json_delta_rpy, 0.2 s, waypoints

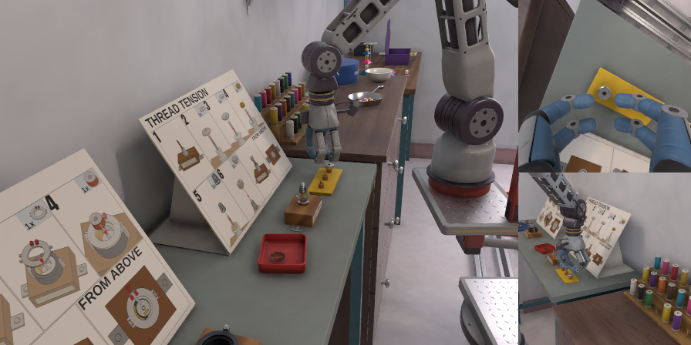R 699 124 45, 0 0 -100, -28 96 0, 25, tips 19 -20 131, 18 20 131, -18 20 130, -18 -20 130. Base. Camera 729 1150 484, 12 -90 -41, -99 -10 -7

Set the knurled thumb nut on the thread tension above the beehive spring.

{"arm": {"position": {"x": 0.0, "y": 0.0, "z": -4.0}, "thumb": {"thumb_x": 0.0, "thumb_y": -0.1, "thumb_z": 0.0}, "index": {"index_x": 0.0, "index_y": 0.3, "index_z": 0.1}, "middle": {"middle_x": 0.0, "middle_y": 0.2, "middle_z": -0.1}, "ring": {"ring_x": 0.0, "ring_y": -0.3, "ring_z": -0.1}}, "base": {"forward": 0.0, "left": -0.1, "turn_left": 0.0}}
